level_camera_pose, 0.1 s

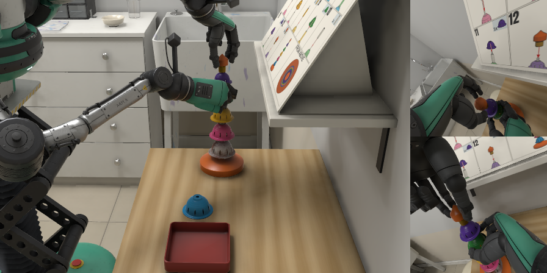R 38 442 1103, 26 54 80, 95 -1 -30, 23, tips 16 20 125, 16 71 126, 6 45 63, -10 43 56, -22 42 51. L 39 348 1108, 1 100 1, -60 1 -80, 36, tips 15 -21 124, 24 -72 125, 6 -73 125, -10 -40 64, -21 -40 58. Base. Camera 653, -1 45 89, 100 1 0
R510610526526554580595499470023t500500500i500500500m500500500r500500500l500500500 L510587527501600501440501420036t500500500i500500500m500500500r500500500l500500500 B500500500

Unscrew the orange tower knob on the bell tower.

R510612526525555580595500470008t498521496i502479494 L510587527501600500410501456037r500500501l500500501
